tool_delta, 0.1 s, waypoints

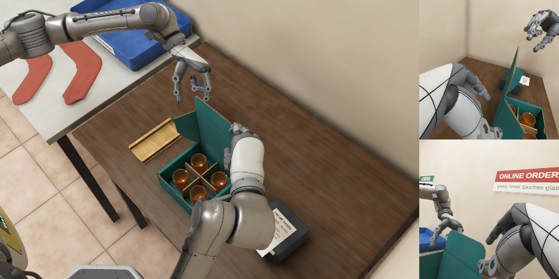R -6 713 492, -23 65 72, 30 -66 69, 17, tips 15 28 134, 17 74 135, 7 47 80, -11 44 72. L -107 795 692, -14 74 -66, -97 2 23, 32, tips 13 -17 134, 16 -84 135, 7 -47 80, -11 -43 71. Base. Camera 1022, -6 82 57, 100 7 0

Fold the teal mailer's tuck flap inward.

R493529523486511536499t500500500i499499499m500500500r500500499 L495493506501507495501t500500500i500499500m500500500r500500500 B500500500
